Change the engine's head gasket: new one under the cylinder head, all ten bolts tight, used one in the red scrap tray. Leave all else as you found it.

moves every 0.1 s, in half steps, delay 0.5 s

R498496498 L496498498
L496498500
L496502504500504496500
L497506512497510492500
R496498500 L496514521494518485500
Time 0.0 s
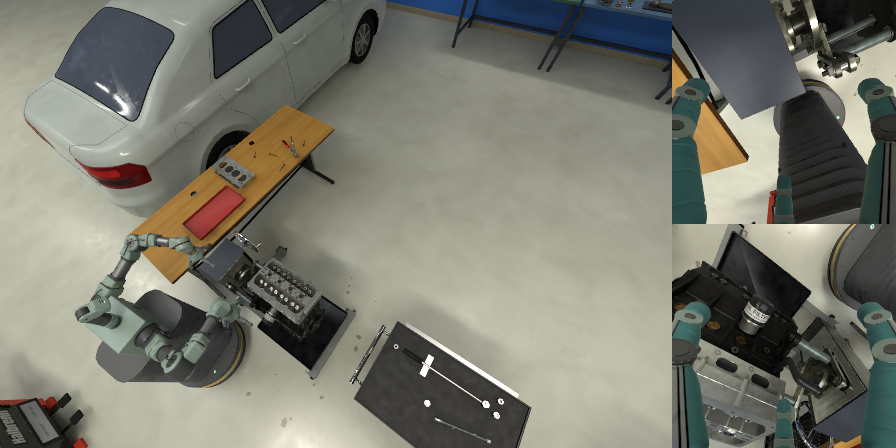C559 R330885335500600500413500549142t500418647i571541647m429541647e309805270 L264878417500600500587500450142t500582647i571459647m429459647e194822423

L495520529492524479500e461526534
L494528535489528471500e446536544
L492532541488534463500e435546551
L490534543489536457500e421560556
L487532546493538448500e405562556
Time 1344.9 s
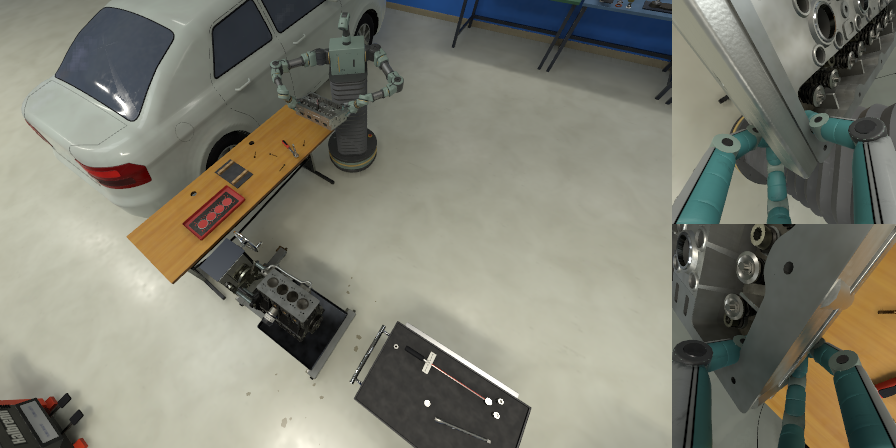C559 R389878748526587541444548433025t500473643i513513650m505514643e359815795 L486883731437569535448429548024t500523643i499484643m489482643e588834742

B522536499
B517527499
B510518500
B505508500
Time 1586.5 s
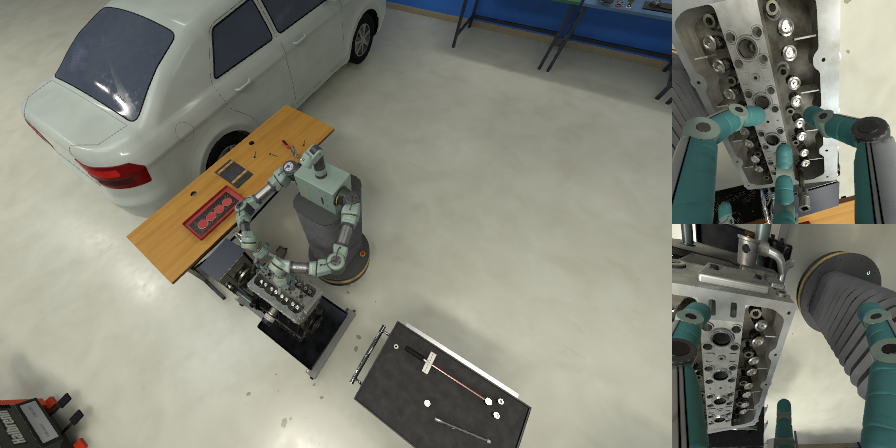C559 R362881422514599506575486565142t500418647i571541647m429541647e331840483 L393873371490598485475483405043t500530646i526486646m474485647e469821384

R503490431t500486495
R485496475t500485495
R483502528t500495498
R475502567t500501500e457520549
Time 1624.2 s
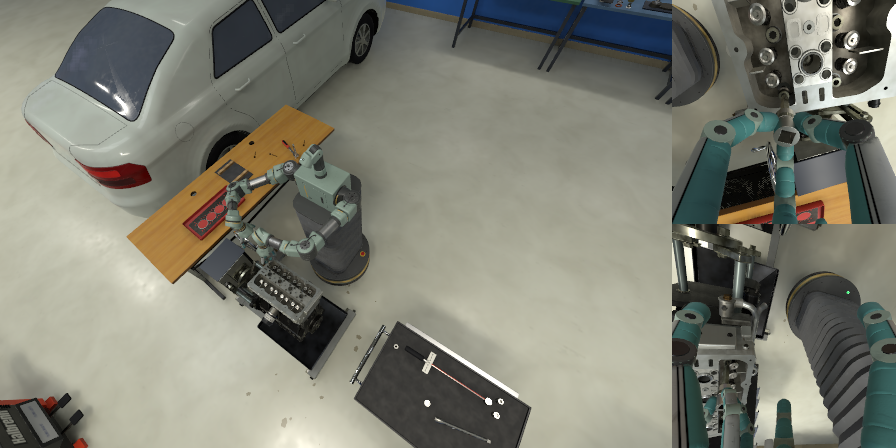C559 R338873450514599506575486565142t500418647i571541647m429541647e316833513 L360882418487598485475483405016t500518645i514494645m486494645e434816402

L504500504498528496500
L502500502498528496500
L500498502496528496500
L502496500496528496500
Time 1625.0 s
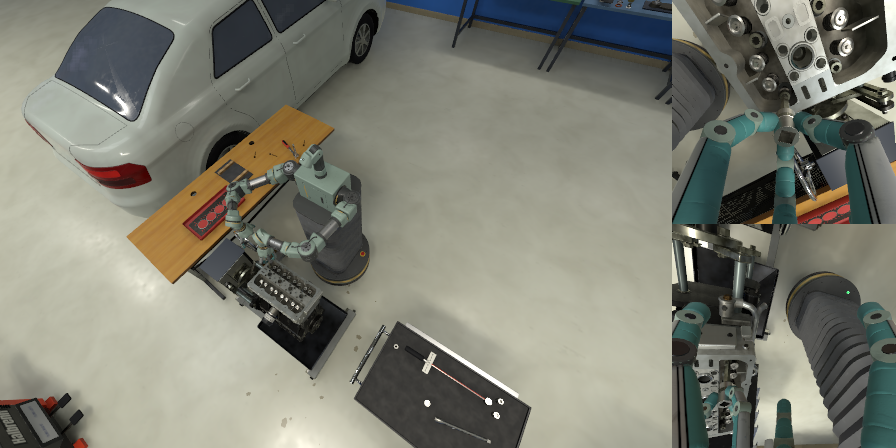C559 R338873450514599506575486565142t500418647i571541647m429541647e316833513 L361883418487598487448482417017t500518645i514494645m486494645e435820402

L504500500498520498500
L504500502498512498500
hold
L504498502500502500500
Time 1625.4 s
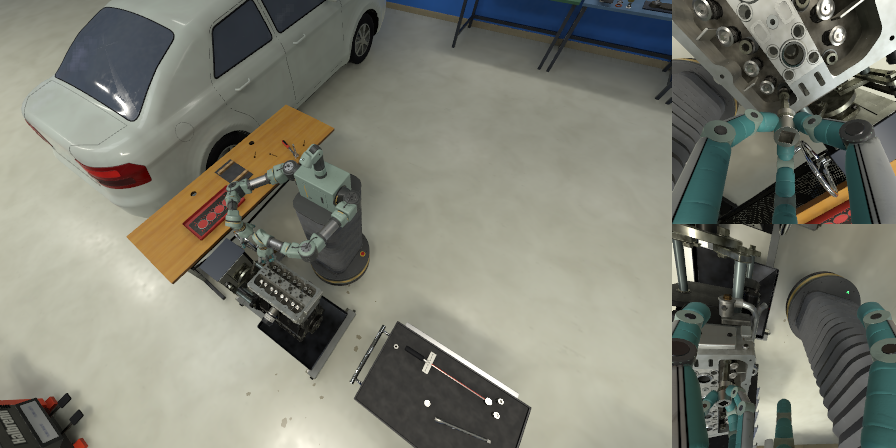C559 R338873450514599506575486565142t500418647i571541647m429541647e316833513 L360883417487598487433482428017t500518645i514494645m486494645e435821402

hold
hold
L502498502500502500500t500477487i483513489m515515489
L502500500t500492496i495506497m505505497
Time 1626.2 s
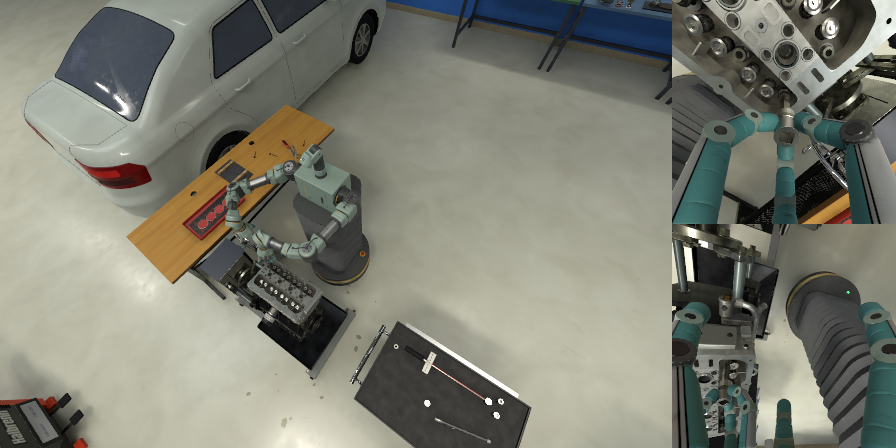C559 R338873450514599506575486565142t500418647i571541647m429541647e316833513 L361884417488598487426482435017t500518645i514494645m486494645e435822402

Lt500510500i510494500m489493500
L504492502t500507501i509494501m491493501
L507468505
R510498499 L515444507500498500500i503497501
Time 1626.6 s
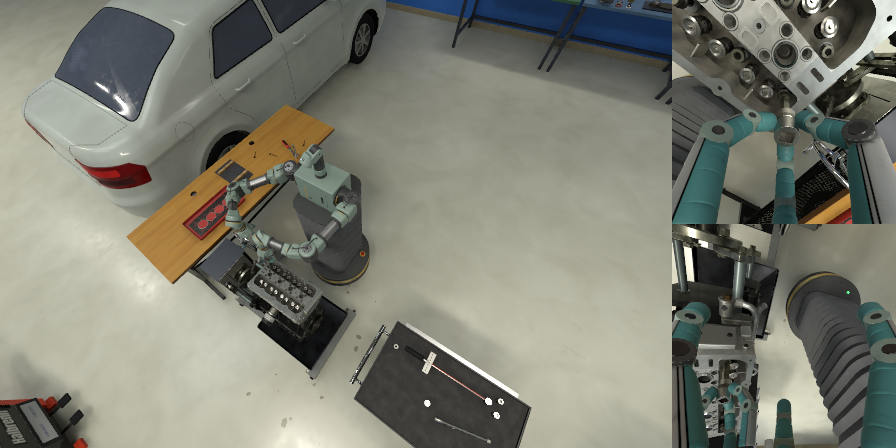C559 R338873450514599506575486565142t500418647i571541647m429541647e316833513 L360884417487598487425482437021t500521646i515492645m484493646e435823402

R543506487 L543446485500486502500
R580514474 L574466460502472502500
R611520464 L598488437502462504500
R620522459 L605496431504460504500
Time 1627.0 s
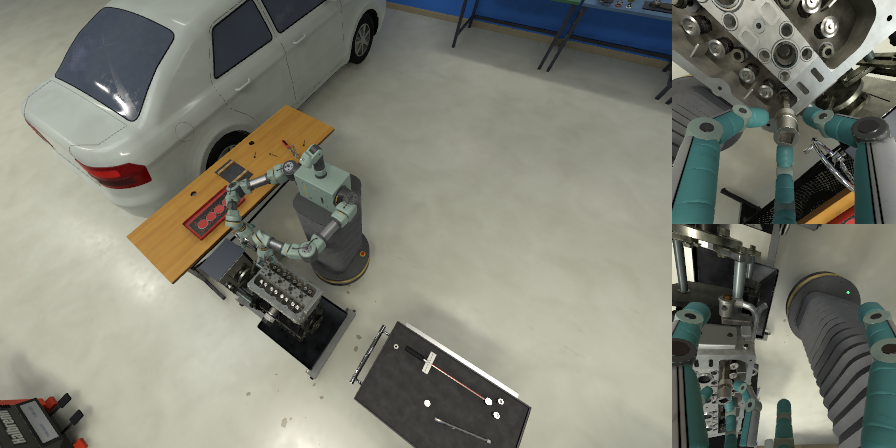C559 R338873450514599506575486565142t500418647i571541647m429541647e316833513 L361883417488598488424482437042t500530646i525487646m475486647e435822401

R620522459 L605498431504460504500t500501500
R615522462 L602496435504460504500
R589522467 L602496437504460504500
R564520475 L602496437504460504500
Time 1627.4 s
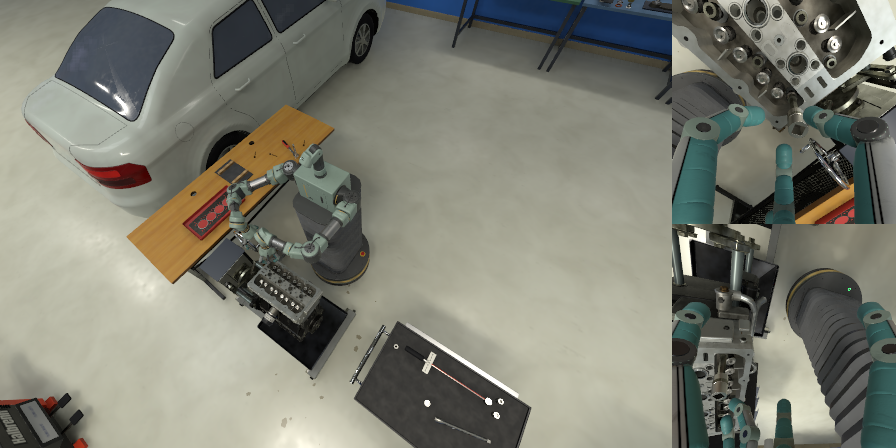C559 R348875447514599506575486565142t500418647i571541647m429541647e318834507 L370876413488598486433482428043t500530647i526485646m475485647e444816395

R545516491 L604496435504460502500
R541510504e516520480 L596496438502462502500
R535502492 L568498457502474502500
R527496471 L534498480
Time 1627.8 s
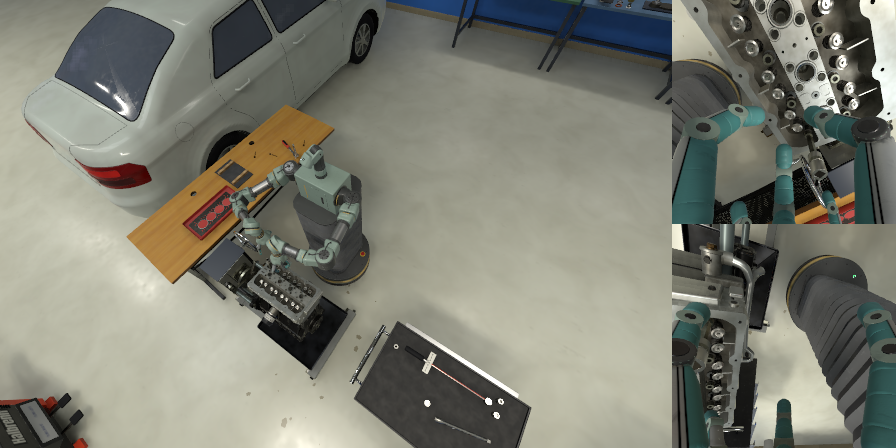C559 R368879440513599506575486565142t500418647i571541647m429541647e324837494 L388876400488598486453482413044t500530647i526485646m475485647e461814387

R521492454
R519492450 L500498502500500498500
R521492450
R516492446
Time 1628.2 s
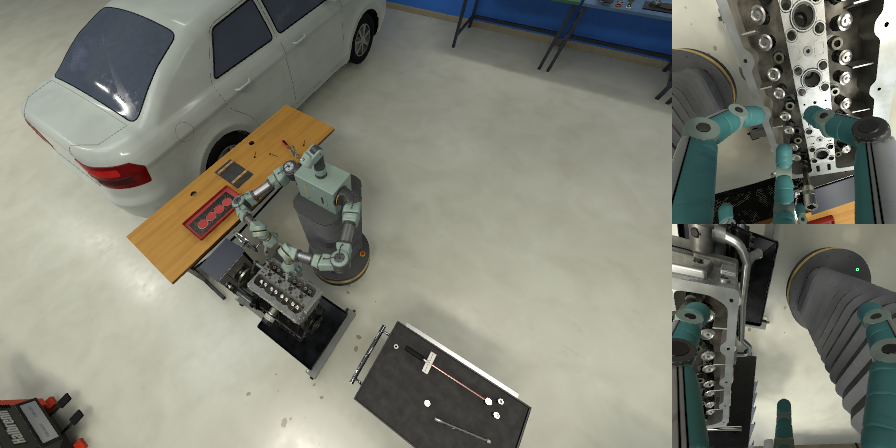C559 R375882438514599506575486565142t500418647i571541647m429541647e327839490 L404876389490598486474483405044t500531647i526485646m475485647e479813382

R496490446t500495498
R475488456
R467490489t500499500
R473496527
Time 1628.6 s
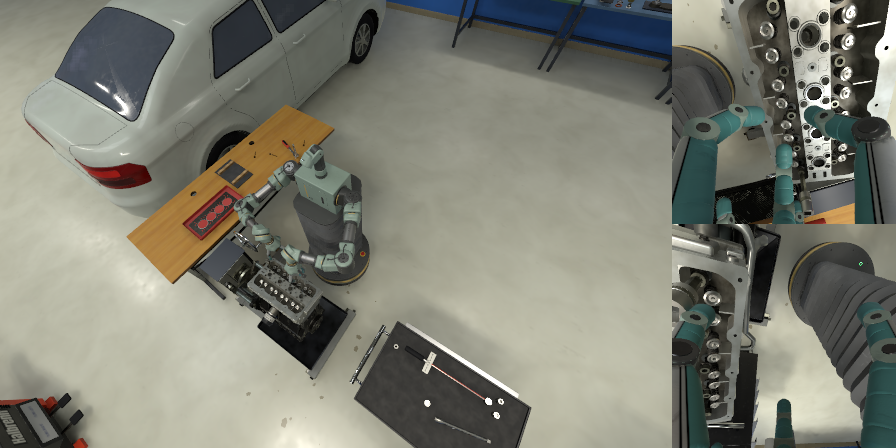C559 R379881431514599506575485564142t500422648i571541647m429541647e330839484 L405876389490598486475484404044t500531647i526485646m475485647e480813382

R479502552e474514539
R480504558t500501500
R480504556
R484506558t500506502
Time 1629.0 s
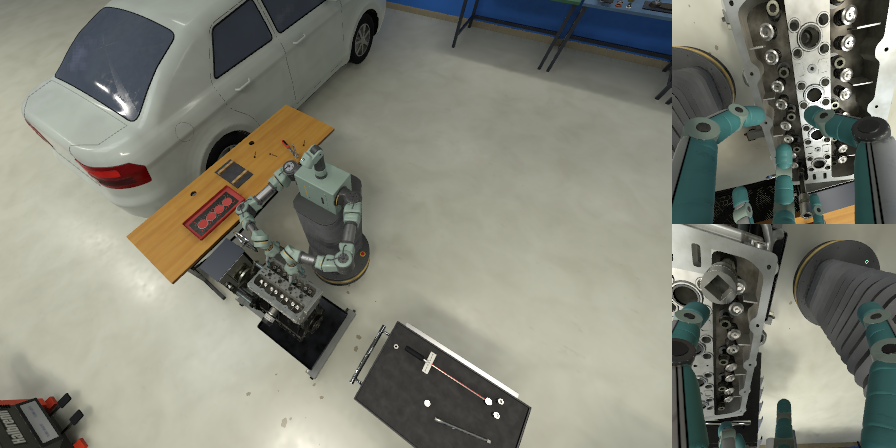C559 R377880422514599506575485565142t500417646i571541647m429541647e334837478 L405877389490599486475484404044t500531647i526485646m475485647e480813382

R506508558t500509504
R527508549t500508503
R536502514t500502501
R530496479t500499500
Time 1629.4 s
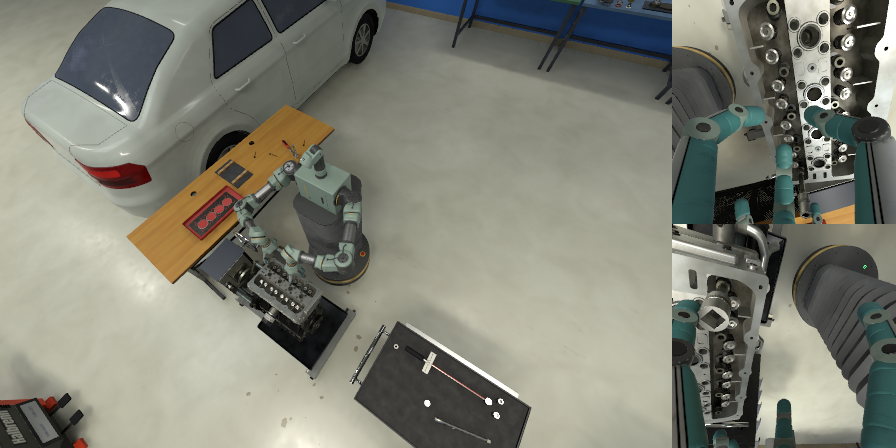C559 R373880430513599505575487565142t500411644i571541647m429541647e329838485 L405876389490599486475484404044t500531647i526485646m475485647e480812382

R523492453t500498499
R521494448
R523494449e535504452
R519492448t500494498
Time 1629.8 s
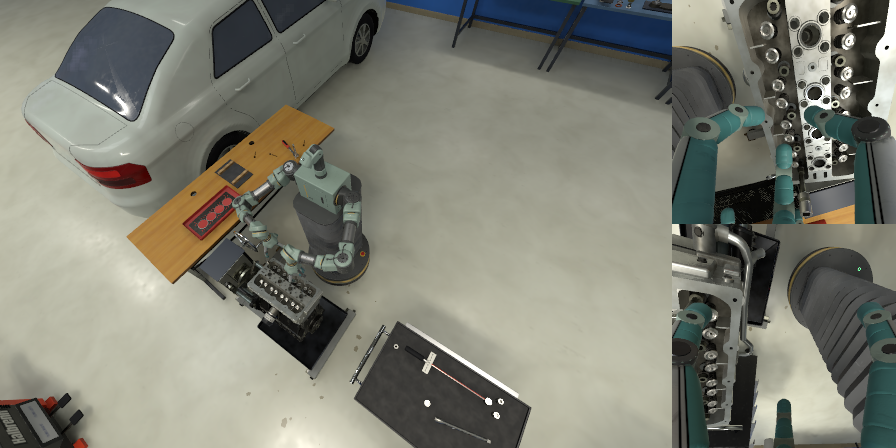C559 R375882438514599505575486565142t500420647i571541647m429541647e327839490 L405876389490598486475484404044t500531647i526485646m475485647e480812382

R497488448t500493498
R475488456t500498500
R467492489
R472496525t500501500
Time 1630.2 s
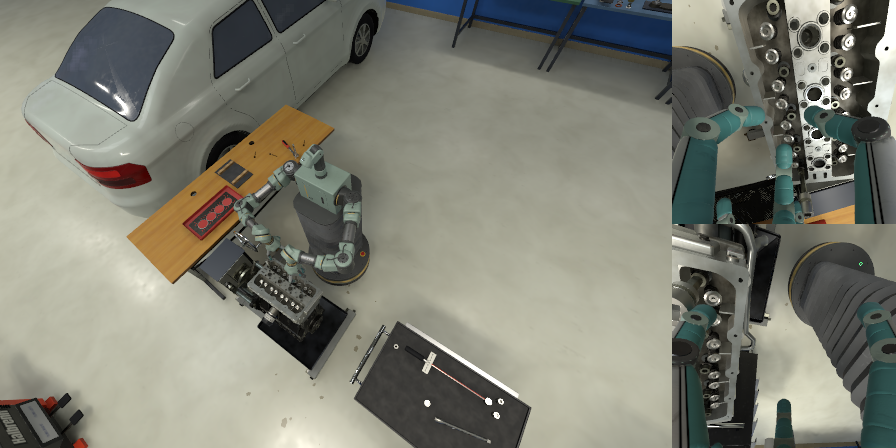C559 R379881430514599506575485564142t500423648i571541647m429541647e331838482 L405876389490599486475484404044t500531647i526485646m475485647e480813382

R479502550t500501500
R480502556
R480504556
R482504558
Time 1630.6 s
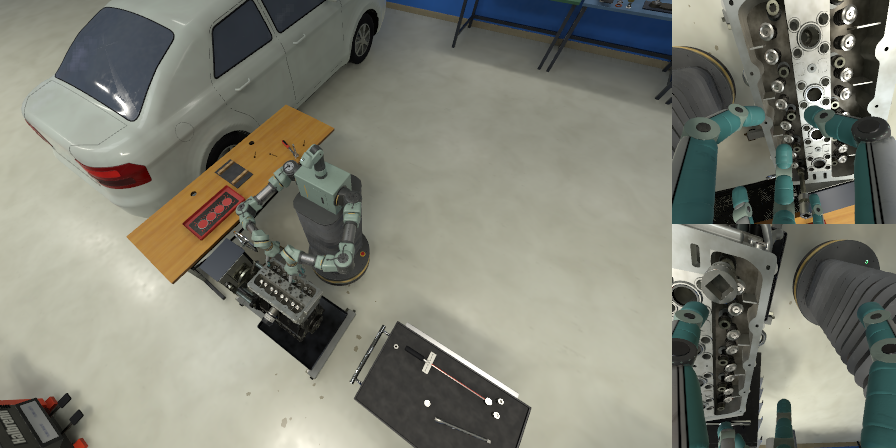C559 R377880422514599506575485565142t500417647i571541647m429541647e335838478 L405877389490599486475484404044t500531647i526485646m475485647e480813382

R504508558t500507503e483518534
R526508554t500507503
R530506535t500501501
Rt500499500
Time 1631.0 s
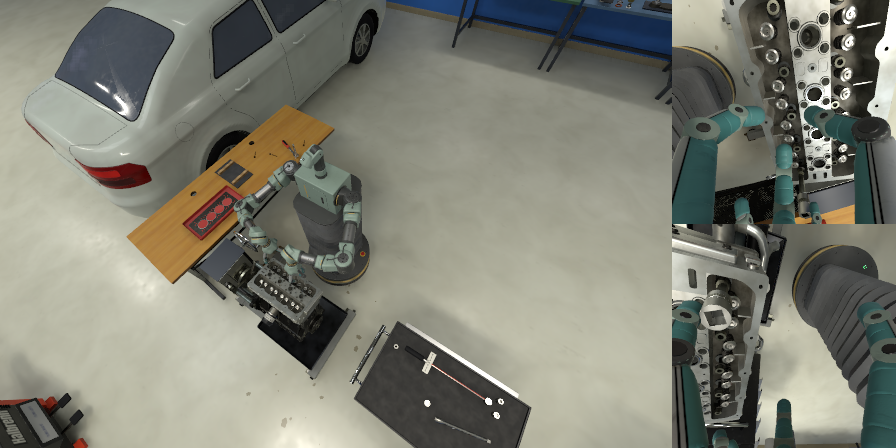C559 R373881429513599505575486565142t500413645i571541647m429541647e330838483 L405876389490599486475484404044t500531647i526485646m475485647e480812382

hold
R502498502
hold
hold
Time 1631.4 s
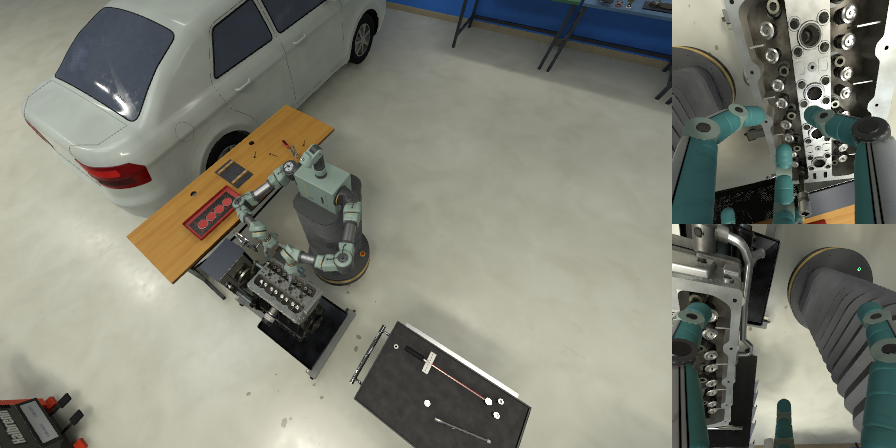C559 R374882438514599505575486565142t500420647i571541647m429541647e327840490 L405876389490598486475484404044t500531647i526485646m475485647e480812382

hold
L500496504
R500498502
L498496504
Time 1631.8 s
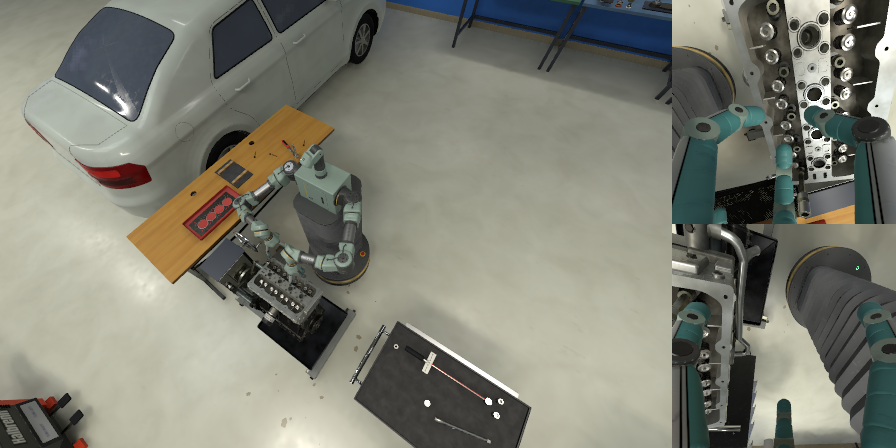C559 R375882439514599506575486565142t500418647i571541647m429541647e326840491 L405876389490599486475484404044t500531647i526485646m475485647e480813382

hold
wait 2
R501494476
R503490449
R511488432
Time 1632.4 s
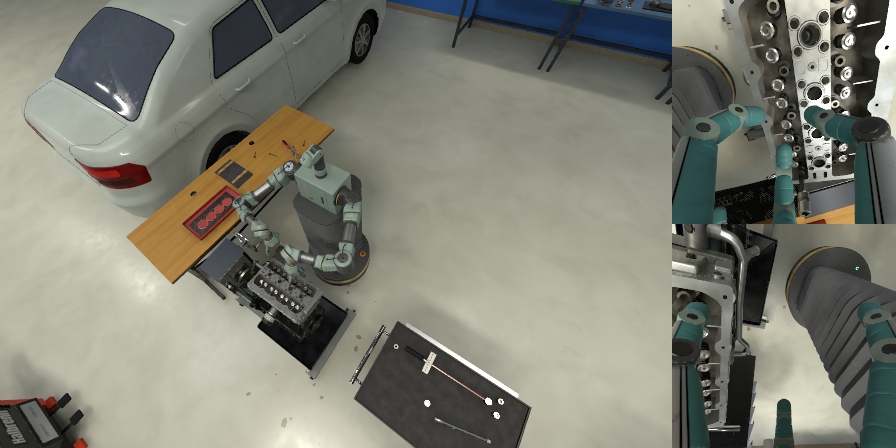C559 R375882439514599506575486565142t500418647i571541647m429541647e326840491 L405876389490599486475484404044t500531647i526485646m475485647e479812382

R517490434
R513488432t500494497
R497490434t500487495 L502500498
R483494476t500485494
R481500528t500495498
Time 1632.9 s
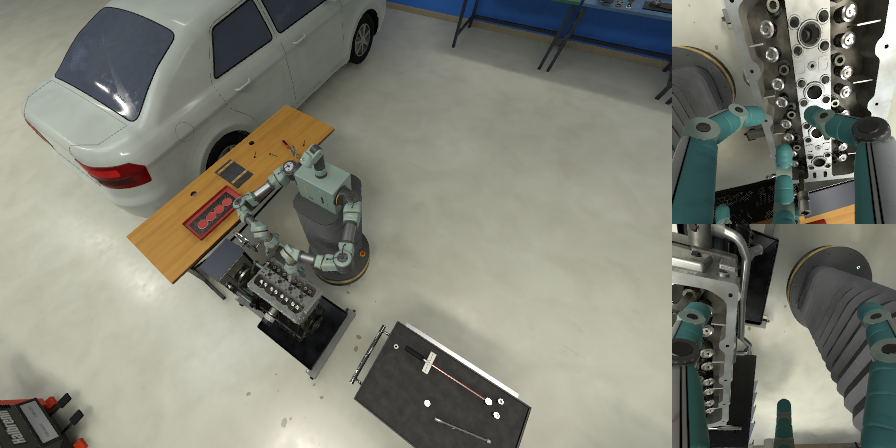C559 R375882434514599506575485564142t500419648i571541647m429541647e329839486 L405876389490598486475484404044t500531647i526485646m475485647e479812382

R477502565t500501500
R477502573t500503501
R490506573e471518551
R509508567t500510505
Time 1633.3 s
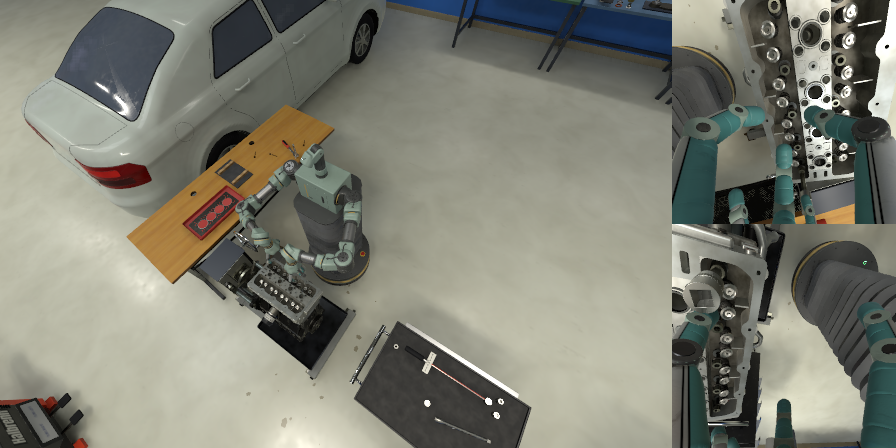C559 R377880425514599506575486565142t500421648i571541647m429541647e334838479 L405876389490598486475484404044t500531647i526485646m475485647e479812382

R521504524t500510505
R519496472t500503501
R522492439t500499500
R521492433t500498499
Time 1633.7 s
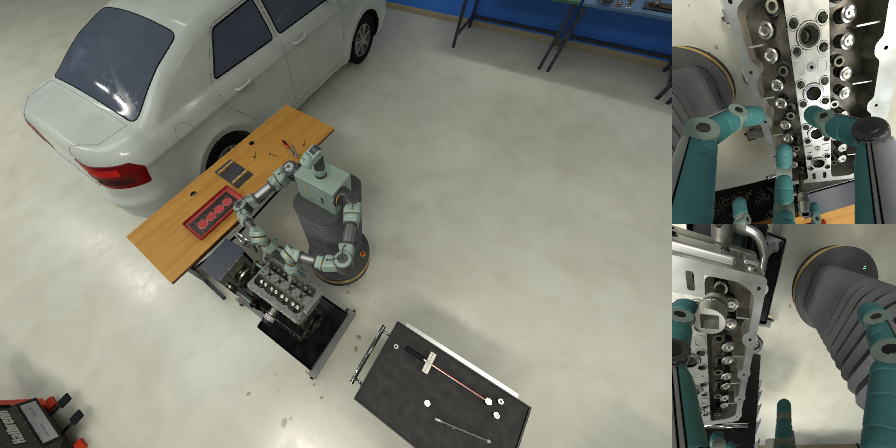C559 R372881431513599505575487565142t500410643i571541647m429541647e328838488 L405876389490599486475484404044t500531647i526485646m475485647e479812382

R513488434t500494498
R497488436t500488495
R484494478t500487495
R483500528t500496498
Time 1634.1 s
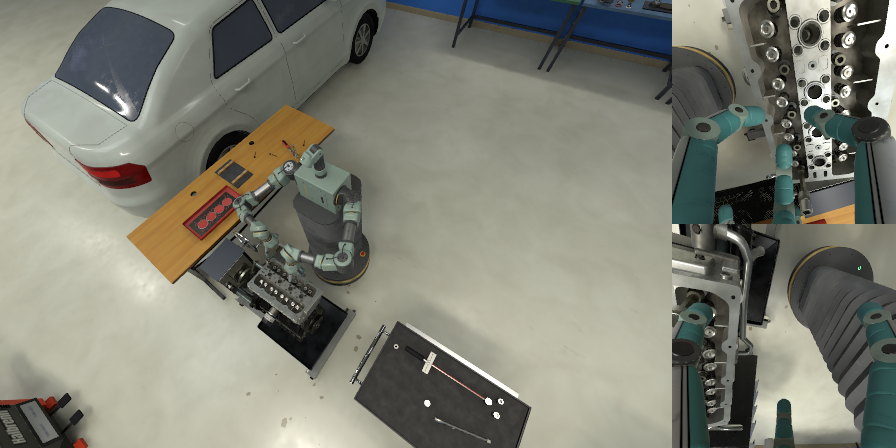C559 R375882436514599505575486565142t500420648i571541647m429541647e328840488 L405876390490598486475484405044t500531647i526485646m475485647e479812382

R476502563t500501500e467516550
R477502571
R489506571t500504502
R507510568t500509504
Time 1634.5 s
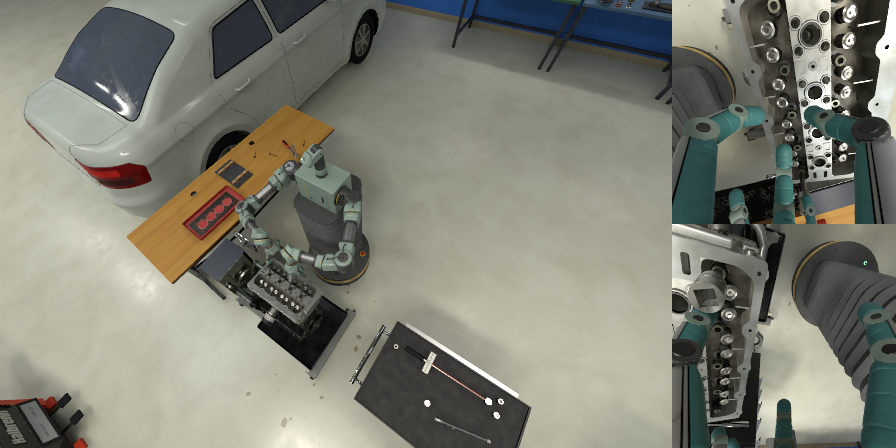C559 R377881425514599506575486564142t500420648i571541647m429541647e333838480 L405876389490598486475484404044t500531647i526485646m475485647e479812382

R519504524t500508504
R519496472t500502501
R522492439
R521490433t500498499
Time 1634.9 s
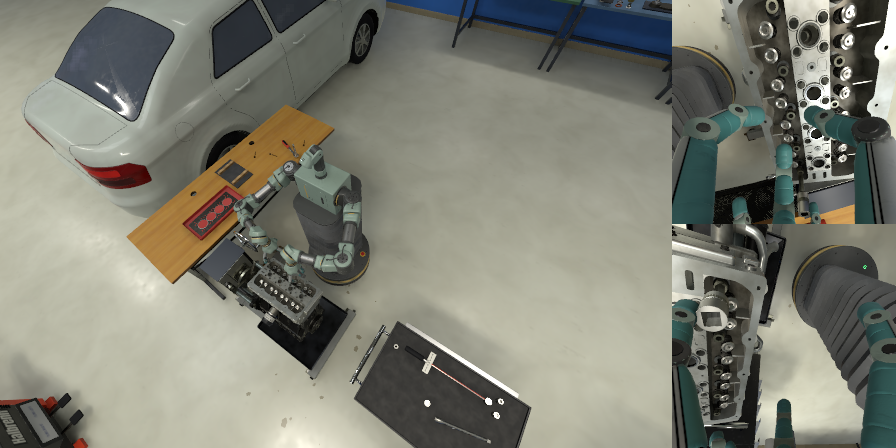C559 R373881430513599505575487565142t500411643i571541647m429541647e329839485 L405876389490599486475484404044t500531647i526485646m475485647e479812382

R513488432
R497488434t500486495
R483496476t500485494
R481500528t500495498
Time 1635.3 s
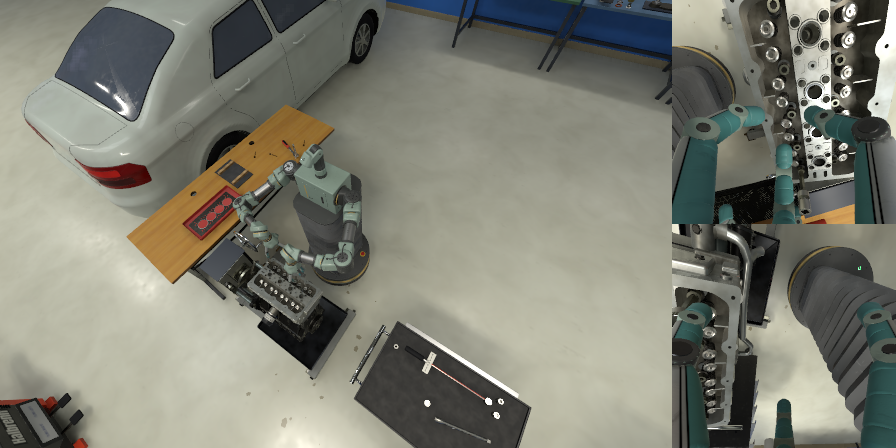C559 R375882436514599505575486565142t500420648i571541647m429541647e328840488 L405876389490598486475484405044t500531647i526485646m475485647e479812382

R476502563t500501501e467514550
R475502571e467518554
R489506571t500506503
R507510570t500511504
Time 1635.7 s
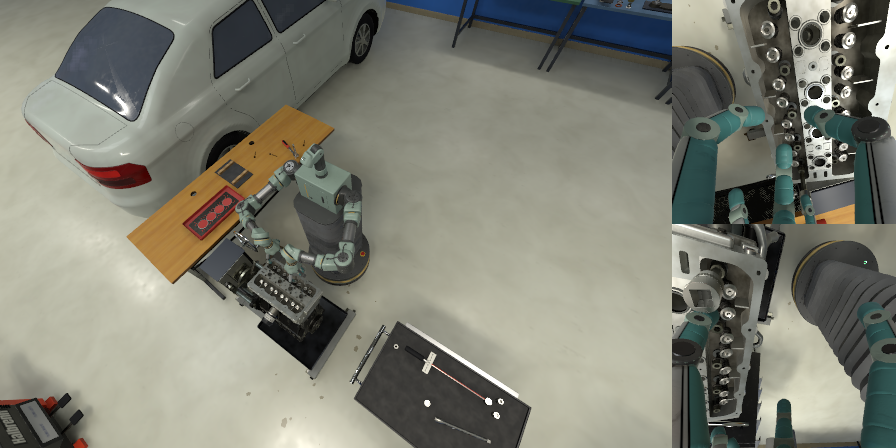C559 R377881423514599506575485564142t500418647i571541647m429541647e334838479 L405876389490599486475484404044t500531647i526485646m475485647e479813382

R521504526t500510504
R521496474t500503501
R522492439t500499500
R521490433t500498499
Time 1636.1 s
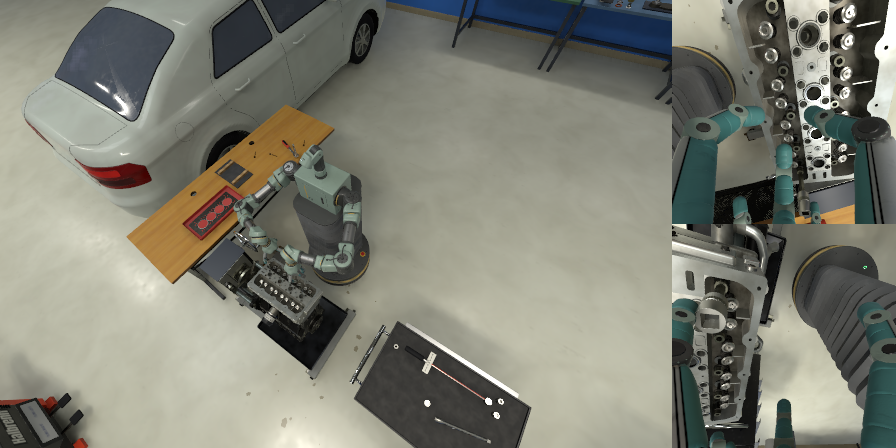C559 R372881431513599505575487565142t500410643i571541647m429541647e328840488 L405876389490599486475484404044t500531647i526485646m475485647e479812382

R513488432t500494498
R497488436t500488495
R484496478t500487495
R481502528t500496498
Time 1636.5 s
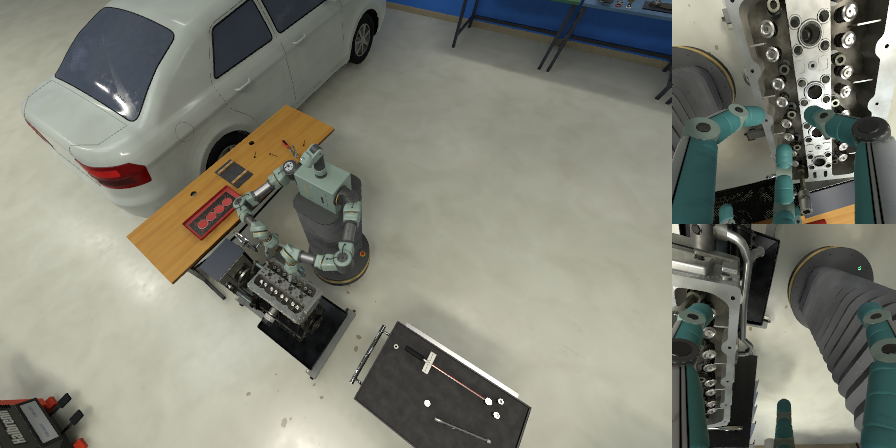C559 R375882436514599505575486565142t500420648i571541647m429541647e328840489 L405876390490598486475484405044t500531647i526485646m475485647e479812382

R476502563t500501501
R477502571e467514552
R489504571t500504502
R507508568t500509504
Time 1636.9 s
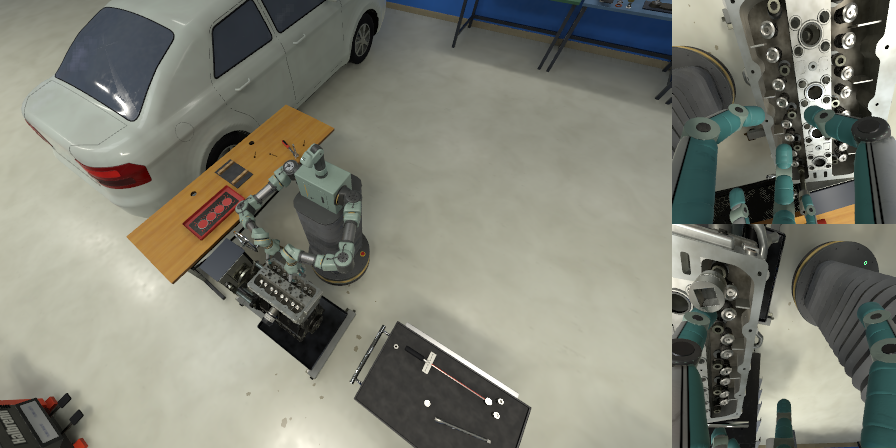C559 R377881424514599506575486564142t500420648i571541647m429541647e334838479 L405876389490598486475484404044t500531647i526485646m475485647e479812382

R519504524t500509503
R519496472t500502501
R522492439t500499500
R521490433t500498499
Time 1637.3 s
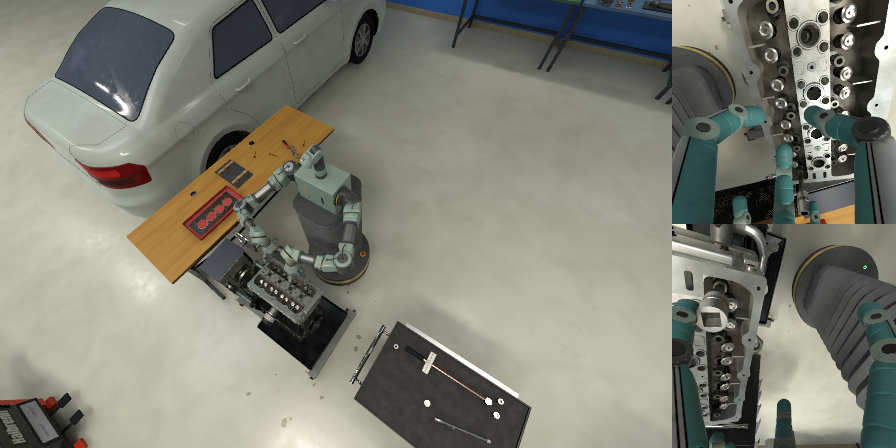C559 R373881430513599505575487565142t500411644i571541647m429541647e329838485 L405876389490599486475484404044t500531647i526485646m475485647e479812382

R513488432t500493497
R497488434t500486495
R483496476t500485494
R481500528t500495498e484510524
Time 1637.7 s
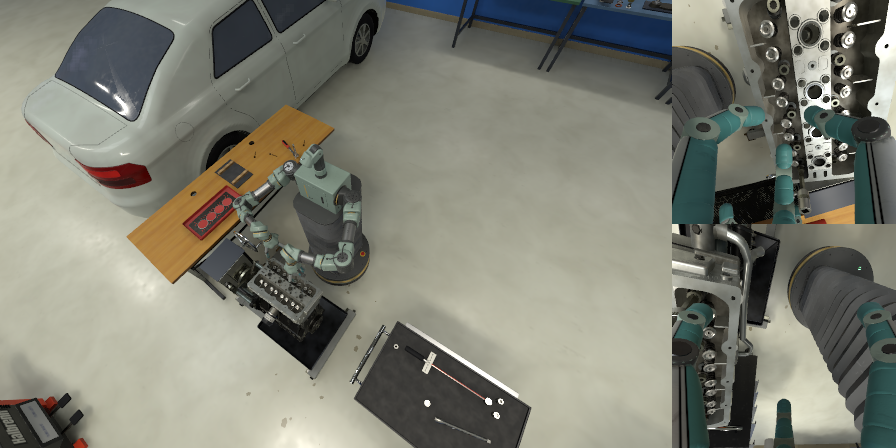C559 R375882436514599505575486565142t500420648i571541647m429541647e328840489 L405876389490598486475484405044t500531647i526485646m475485647e479812382

R476502563t500501500e469516548
R477502571
R490506573t500506503
R506510574t500510505
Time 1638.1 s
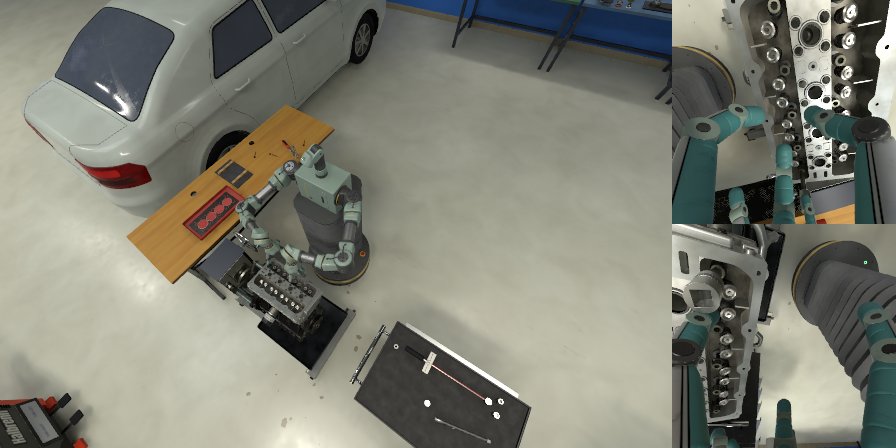C559 R377881425514599506575486564142t500421648i571541647m429541647e334838479 L405876389490598486475484404044t500531647i526485646m475485647e479813382

R514506553t500511505
Rt500503501
R505500506t500499500
Rt500498499
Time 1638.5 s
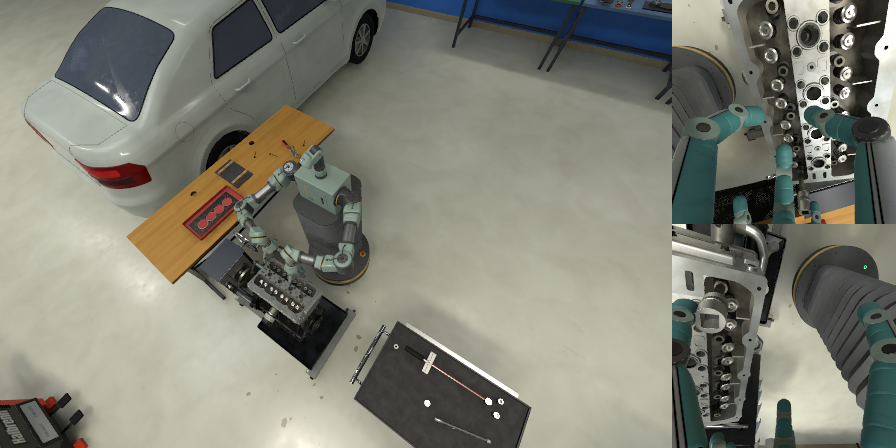C559 R372882431513599505575487565142t500410643i571541647m429541647e328840488 L405876389490599486475484404044t500531647i526485646m475485647e479812382

Rt500498499
hold
hold
R505492475
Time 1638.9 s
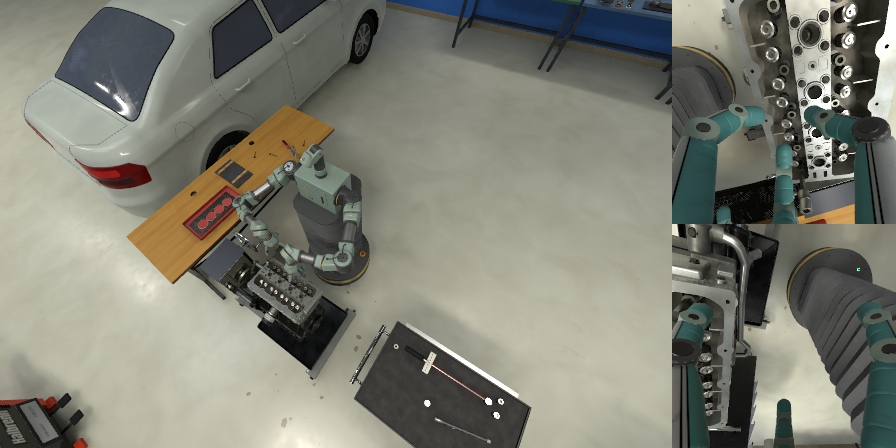C559 R374883440514599505575486565142t500420648i571541647m429541647e326840492 L405876389490598486475484404044t500531647i526485646m475485647e479812382

R511488449
R519488432
R523490433
R515488432
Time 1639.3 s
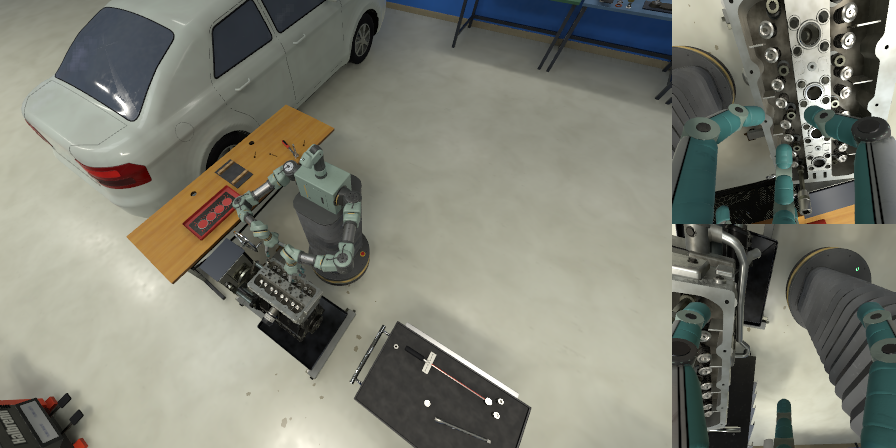C559 R374883439514599506575486565142t500418647i571541647m429541647e326841492 L405876389490599486475484404044t500531647i526485646m475485647e479812382

R499488432t500488496
R483496476t500486495e511508489
R481502528t500496498e484510524
R479504565t500501500e467514550
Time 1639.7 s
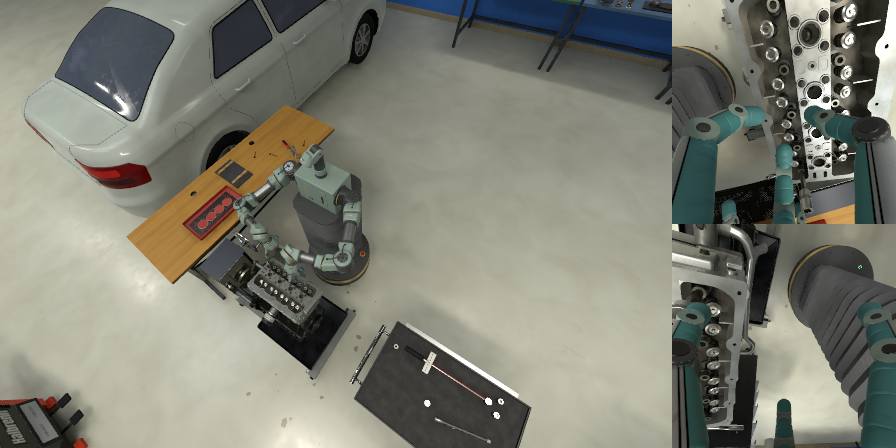C559 R376882432514599507576485564142t500426649i571541647m429541647e330839484 L405876389490598486475484405044t500531647i526485646m475485647e479812382

R477502573e464512556
R489504571
R507508568t500509504
R519504524t500508504
